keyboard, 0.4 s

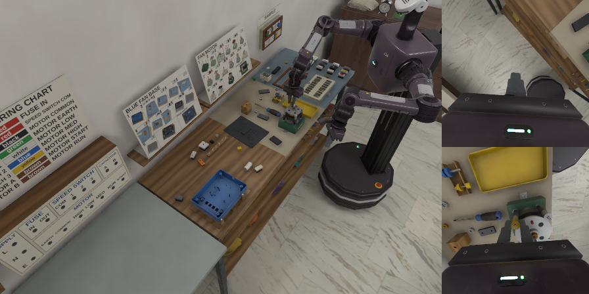R 348 1296 1457, -1 100 0, 71 0 -70, 19. L 453 1203 1030, -19 98 -9, -4 8 100, 0. Base. Camera 1440, -5 76 65, 100 6 0

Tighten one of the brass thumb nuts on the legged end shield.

R> f1 e47 l1 x19
